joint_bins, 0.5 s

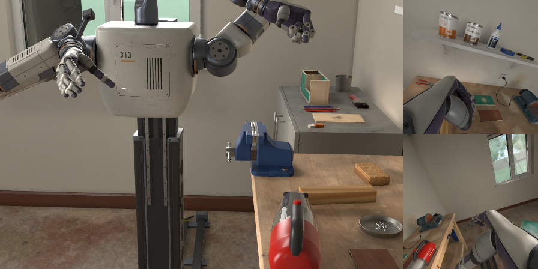R joints 69 42 -50 144 -145 86 -60, 469 -42 342, 40 75 -52, 92 -36 18, 96, tips 15 -12 123, 21 106 124, 4 106 125, -13 107 122, -28 104 102. L joints 30 139 2 138 -95 85 -19, 372 435 442, 77 19 -60, 24 -97 0, 0, tips 24 -47 83, 17 -53 126, 6 -44 76, -10 -40 71, -23 -38 64. Torso joints 721. Camera 1674 319 622, -95 -9 -31, -9 100 0

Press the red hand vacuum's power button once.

127 128 128 128 127 127 128 255 128 128 128 128 128 128 128 128 128 128 128 128 128 128 128 85 106 139 132 81 138 134 0 127 129 127 128 131 127 128 128 127 128 128 125 128 128 126 129
